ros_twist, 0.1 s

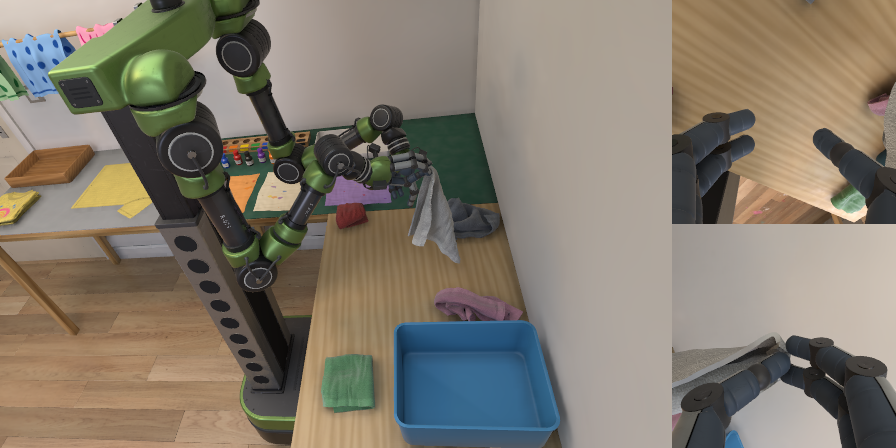R 530 -46 410, 96 20 -17, 22 -22 95, 0, tips 0 -4 142, 12 10 147, -12 3 143. L 468 97 212, -3 -16 -99, 55 -83 12, 46, tips 0 32 145, 12 -31 146, -12 -31 147. Base. Camera 508 -933 1062, -18 73 -66, 98 9 -17

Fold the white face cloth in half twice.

right_twist: {linear: {x: 0.000, y: 0.000, z: 0.000}, angular: {x: 0.00, y: 0.00, z: 0.00}}
right_gripper: {position: 0.000}
right_thumb: {thumb_x: 0.000, thumb_y: 0.000, thumb_z: 0.000}
right_index: {index_x: 0.000, index_y: 0.000, index_z: 0.000}
right_middle: {middle_x: 0.000, middle_y: 0.000, middle_z: 0.000}
left_twist: {linear: {x: -0.023, y: -0.076, z: -0.004}, angular: {x: 0.39, y: -0.43, z: -0.11}}
left_gripper: {position: 0.046}
left_thumb: {thumb_x: 0.000, thumb_y: 0.000, thumb_z: 0.000}
left_index: {index_x: 0.000, index_y: 0.000, index_z: 0.000}
left_middle: {middle_x: 0.000, middle_y: 0.000, middle_z: 0.000}
cmd_vel: {linear: {x: 0.000, y: 0.000}, angular: {z: 0.00}}
